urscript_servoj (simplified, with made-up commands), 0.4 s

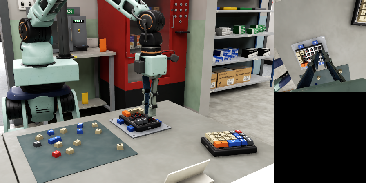R joints -21 49 13 74 -12 58 -61, 562 294 68, 0 0 -100, 99 13 0, 15. Torso joints 370. Camera 1341 -91 385, -88 38 -28, 40 92 0
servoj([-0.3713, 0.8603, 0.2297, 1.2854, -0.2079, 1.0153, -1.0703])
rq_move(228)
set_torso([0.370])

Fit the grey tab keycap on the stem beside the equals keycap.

servoj([-0.3734, 0.8673, 0.2312, 1.2837, -0.2110, 1.0107, -1.0760])
rq_move(246)
